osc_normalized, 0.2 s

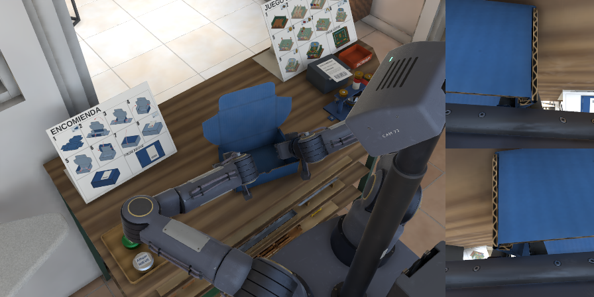R 470 -221 33, 69 -17 -70, 26 97 1, 20. L 523 -24 29, 67 -18 -72, 26 97 0, 9. Base. Camera -222 480 1150, 54 -36 -76, -59 -81 -3

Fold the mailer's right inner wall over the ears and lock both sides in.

[-0.003, -0.009, -0.002, -0.006, 0.005, 0.007, 0.79, 0.000, 0.000, 0.000, 0.000, 0.000, 0.000, 0.86, 0.000, 0.000, 0.000]
